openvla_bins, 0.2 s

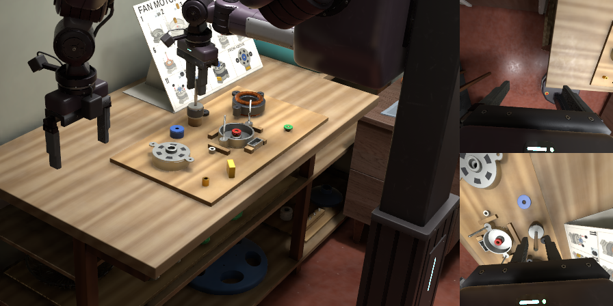R -85 -167 1943, -5 86 50, -63 -42 65, 33. L -271 -9 1383, -5 86 50, 57 -38 72, 110. Base. Camera 953, 6 -86 -50

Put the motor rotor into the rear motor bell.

128 128 128 129 128 129 1 128 128 128 128 128 128 255 128 128 128
